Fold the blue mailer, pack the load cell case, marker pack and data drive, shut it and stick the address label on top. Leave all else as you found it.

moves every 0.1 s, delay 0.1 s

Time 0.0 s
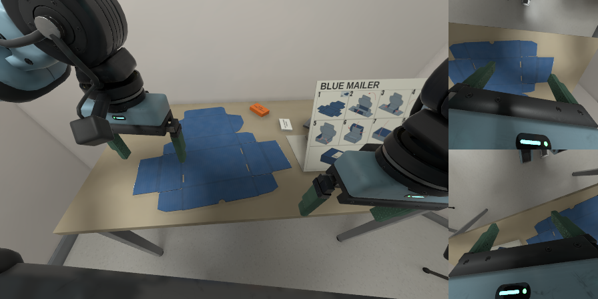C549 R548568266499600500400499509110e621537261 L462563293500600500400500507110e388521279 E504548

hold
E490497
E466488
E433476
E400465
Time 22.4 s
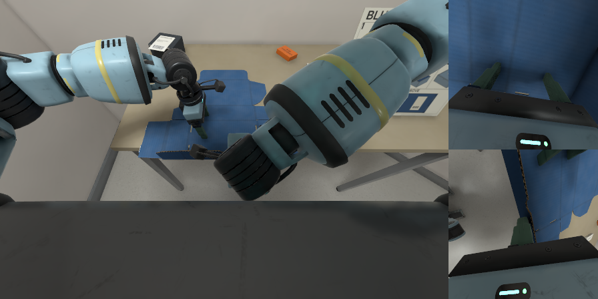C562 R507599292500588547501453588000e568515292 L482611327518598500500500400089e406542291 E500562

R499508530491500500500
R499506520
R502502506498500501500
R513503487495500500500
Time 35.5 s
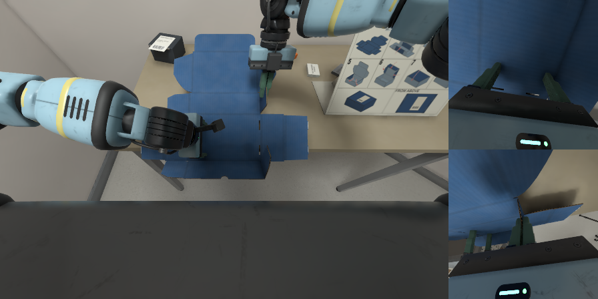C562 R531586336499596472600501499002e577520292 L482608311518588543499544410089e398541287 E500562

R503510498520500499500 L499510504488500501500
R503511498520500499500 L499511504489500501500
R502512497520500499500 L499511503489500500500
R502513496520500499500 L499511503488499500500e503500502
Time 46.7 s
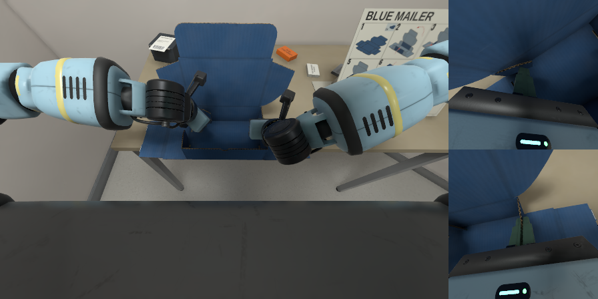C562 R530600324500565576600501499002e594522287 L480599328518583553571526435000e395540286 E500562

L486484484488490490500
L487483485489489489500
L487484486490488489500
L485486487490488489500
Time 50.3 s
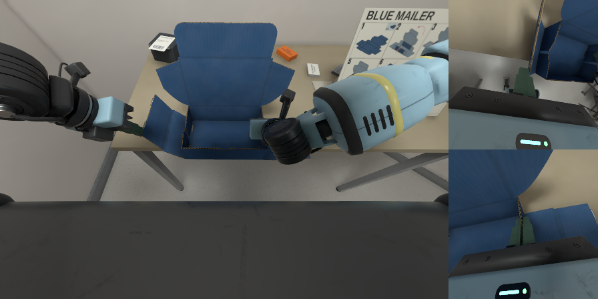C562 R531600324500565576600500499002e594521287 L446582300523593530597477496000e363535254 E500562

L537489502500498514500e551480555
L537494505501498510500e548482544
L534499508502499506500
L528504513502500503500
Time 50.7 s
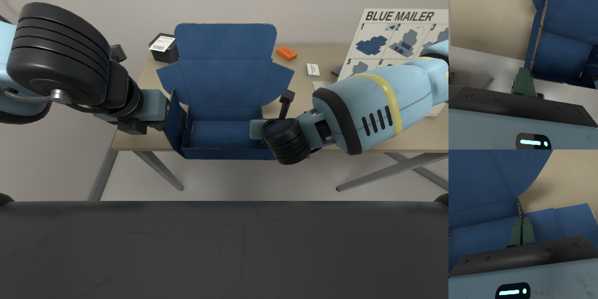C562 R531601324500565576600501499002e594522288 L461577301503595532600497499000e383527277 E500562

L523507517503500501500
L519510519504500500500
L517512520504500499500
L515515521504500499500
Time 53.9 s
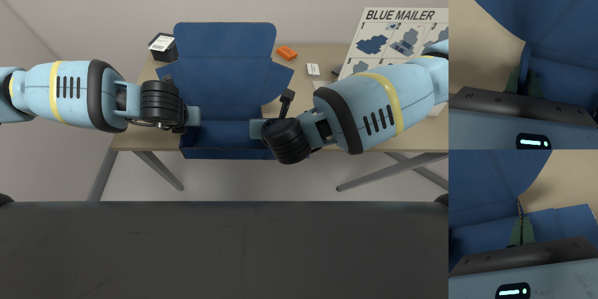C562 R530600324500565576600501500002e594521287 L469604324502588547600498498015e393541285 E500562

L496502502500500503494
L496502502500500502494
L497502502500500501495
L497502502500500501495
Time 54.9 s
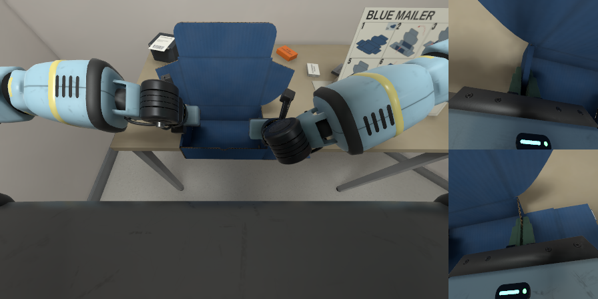C562 R530600324500565576600501500002e594521287 L468603324501588547600499498009e394541285 E500562

L497523502
L497524502498501501505
L498522502498501499505
L497519502
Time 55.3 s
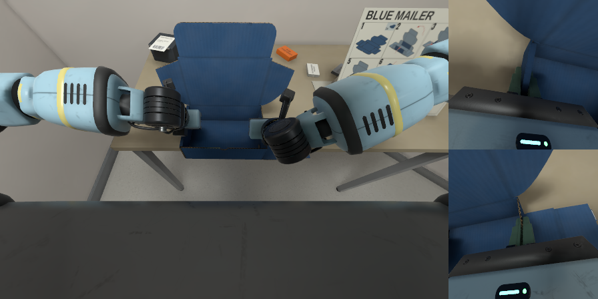C562 R530600324500565576600501500002e594521288 L468607325501588548600500498010e394543286 E500562

hold
hold
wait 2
R504511503 L498512503500501499490
R504509503 L498509503
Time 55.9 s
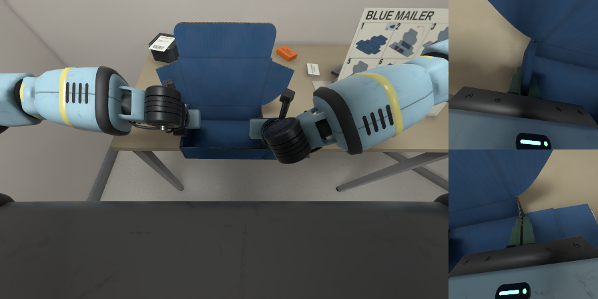C562 R530600324500565576600501500002e594521288 L468607324500588547600500499009e394543286 E500562

R504506503 L498508503
R504503503502501499524
hold
hold
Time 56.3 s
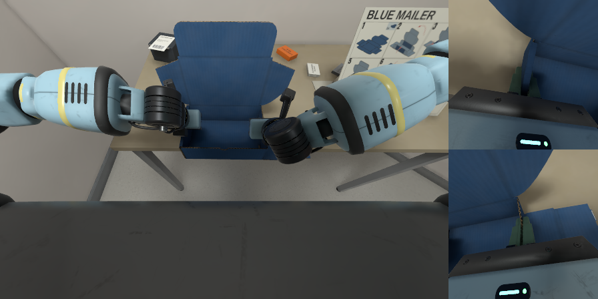C562 R531600323500565576600500499002e594521287 L468607324500588547600500498009e394543285 E500562

L497508502
hold
R501503503503500500500
hold
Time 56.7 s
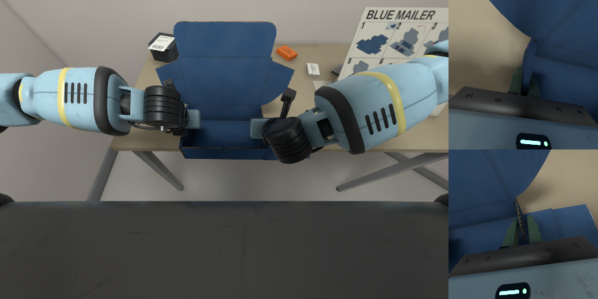C562 R531600324501565576600500499026e594521287 L468607324500588547600500498009e394543285 E500562

hold
R501501502500500499500
R501489502494500499500e504482494
R501474500488500500500e511469486
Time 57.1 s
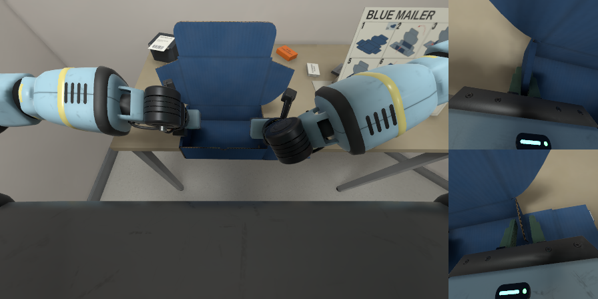C562 R531600324501565576600500499026e595521287 L468607324500588547600500498009e394543285 E500562

R504469496485500502500e525479481
R509476493485498505500e534492478
R517486491487496510500e545501471
R523494488489495514500e555515463
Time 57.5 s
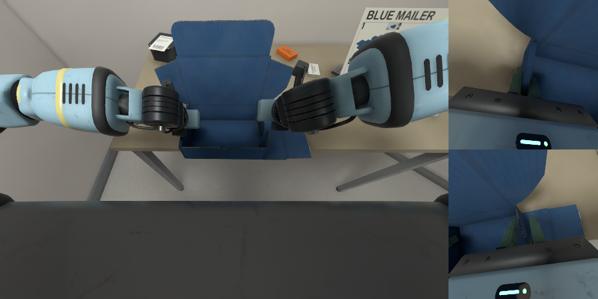C562 R534589322497579561600503500026e604512279 L468607324502588547600499498009e393543285 E500562

R526498486490495515500e554526459
R527501485490495514474
R527504482490495514500
R526507479490495515500
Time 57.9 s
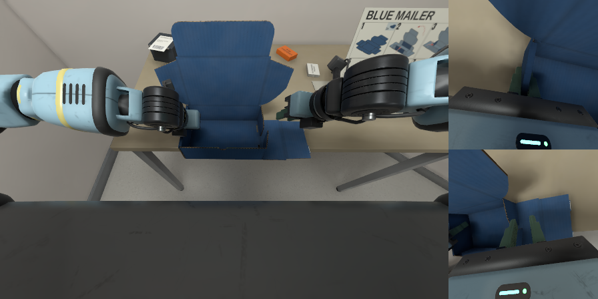C562 R546587314473585545596527505017e631523256 L468607324502588547600499498009e393543285 E500562

R526509477490495515500
R527511476490495515500
R529513477490495514500
R532516479491495513500
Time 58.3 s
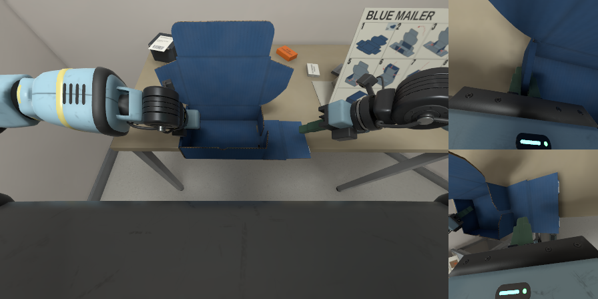C562 R557590305453582532588547506000e640531239 L468607324502588547600499498009e393543285 E500562

R535520480491495512500
R536525482491496510500
R529531488493497507500
R519536493496498504500
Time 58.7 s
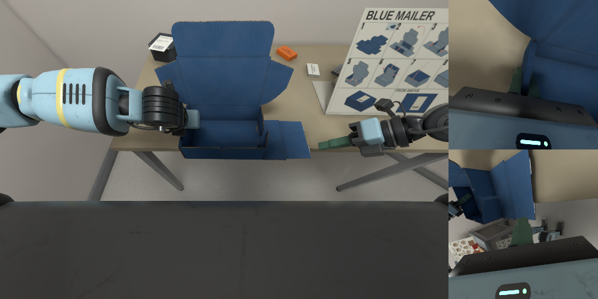C562 R572599296437576518577563504000e645540222 L468607324502588547600499498009e393543285 E500562

R509539498498498502500
R501537502
R490524507
R481508509499500499500
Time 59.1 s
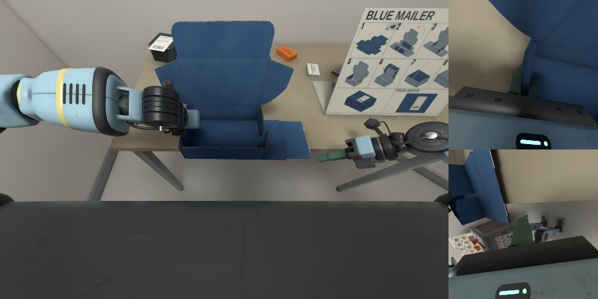C562 R577615294433573514574567504000e644541224 L468607324502588547600499498009e393543285 E500562

R481487507
R486470505501501499500
R489462504504502496500
R487461503506503492500
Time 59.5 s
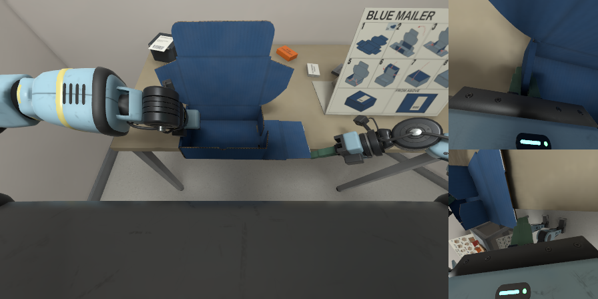C562 R570611297434574514575566503000e643540229 L468607324502588547600499498009e393543284 E500562

R484465503507503488500
R482470503506503486500
R480474504505503484500
R478477504505503483500
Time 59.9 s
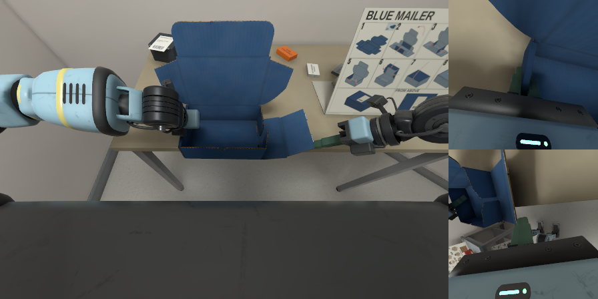C562 R563594298451583525587550505000e643536232 L467607324501588547600499498009e393543285 E500562

R477479503503503483500
R477480502502503483500
R474481502501503483500
R470482502500502483500e460461554
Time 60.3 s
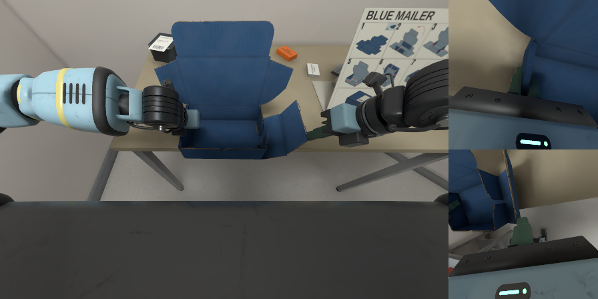C562 R555585299472591530596529503000e638528245 L467607324501588547600499498009e393543285 E500562

R466485502500502484500e453460552
R463489502500502486500e446465548
R463494504501502490500e448475540
R466498508502501493500e454484531
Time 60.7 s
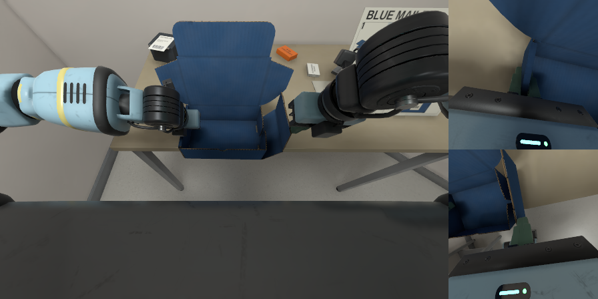C562 R541578299494595531600506499000e618512267 L467607324501588547600500498009e394543285 E500562

R472503512502500497500e464493522
R477506516503500499500
R481509519504500500500
R483512520504500500500
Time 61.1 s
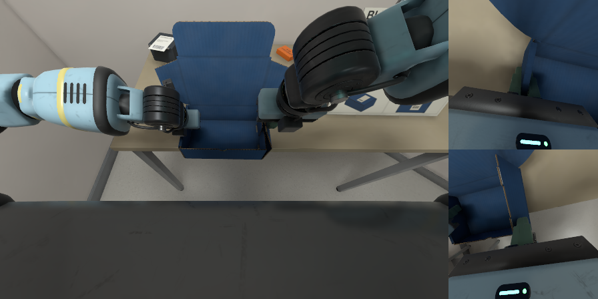C562 R528579304501594534600500498000e602508278 L468607324501588547600500498009e393543285 E500562

R486515520504500500500
R488516521504500501500
R491519521503500501500
R494519519e491508507
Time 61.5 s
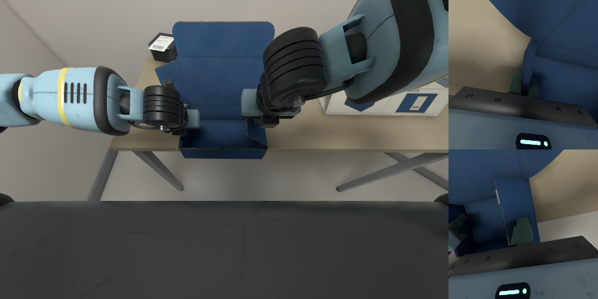C562 R522584312501592539600500498000e595511284 L467607324500588547600500499009e394543285 E500562

R497513512e494504504
Re498504502
hold
hold
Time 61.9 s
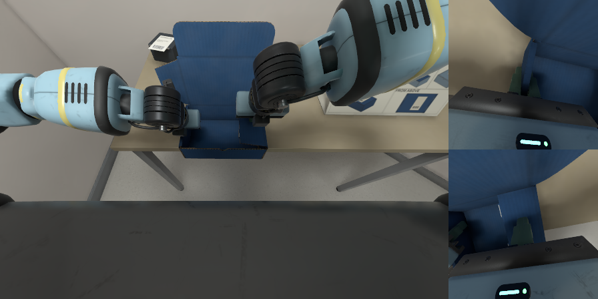C562 R520589317501591540600500498000e592514286 L467607324500589547600500499009e394543285 E500562

R505501505501500500540
R510501508503500500540
R512502509503500500540
R511502509503499499540
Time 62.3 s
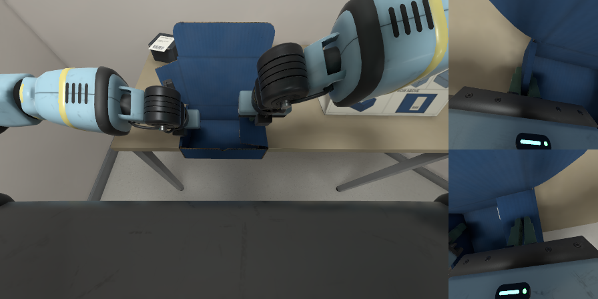C562 R523589318500591542600500498013e594515285 L467607324500589547600500499009e394543285 E500562

R511501510503500499532
R510502509503500500500
R505510507e503505500
R500519505e496506504
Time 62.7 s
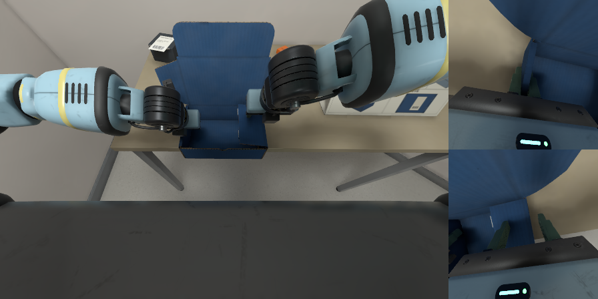C562 R527590321500589546600500499060e599516283 L467607324500589546600500499009e394543285 E500562

R496523504
R496522503500500500488
R498522501500500500500
R501521502500501499482
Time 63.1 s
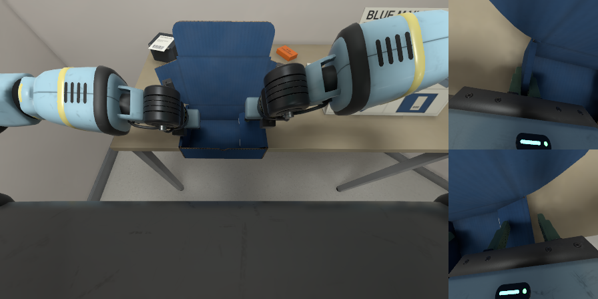C562 R526597323500588547600501499052e597519285 L467607324500589546600500499009e394543285 E500562

R504519502
R507515503500500500496
R507509502
R506504501500500500478
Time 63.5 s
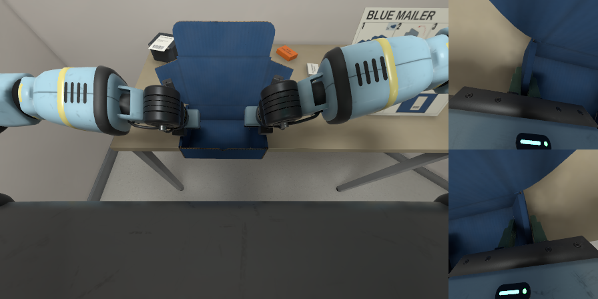C562 R528605323500588547600500498031e597524286 L467607324500589546600500499009e394543285 E500562

R508501501
R510500502500501498490
R508501501500500498490
R506501501500500497491
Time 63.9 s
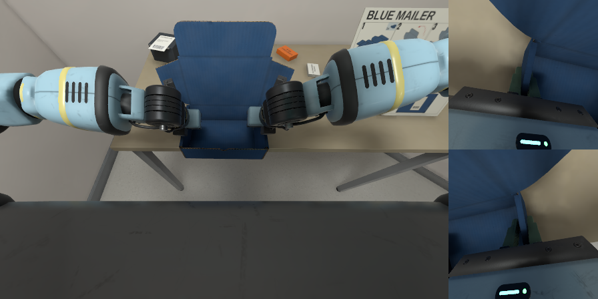C562 R529604323499588547600502499017e599524285 L468607324500589546600500498009e394543285 E500562

R505501502500500497492
R503502501500500498495
R503502501500500498495
R503502501500500498495e499495500
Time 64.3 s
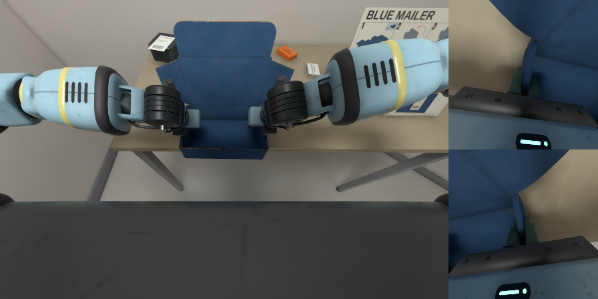C562 R530604323499588547600501499010e599524285 L468607324500589546600500498009e394543285 E500562

R503502501500500499500 Le497501498
hold
hold
R502508501500499500505
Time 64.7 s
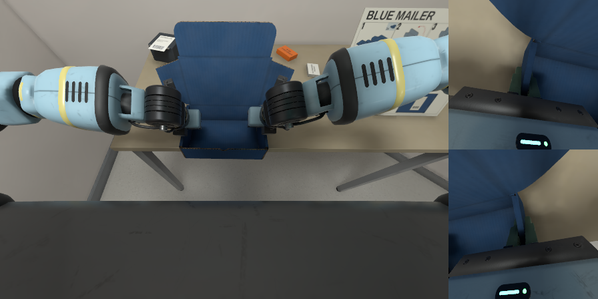C562 R530605323501588547600500498009e598523285 L468607324500589546600500498009e394542285 E500562

R502514501
R502519501
R502522501
R503523501
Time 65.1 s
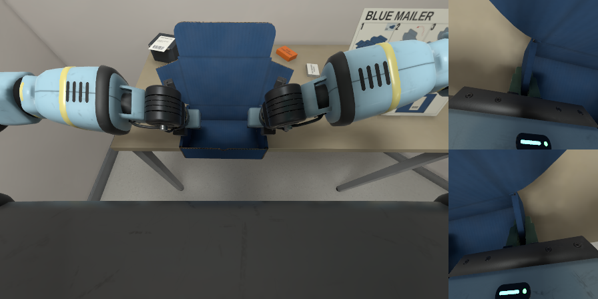C562 R530606324501588548600500498010e598525286 L468607325500589546600500499009e394543286 E500562

R503520500499500499505
R503520501
hold
hold
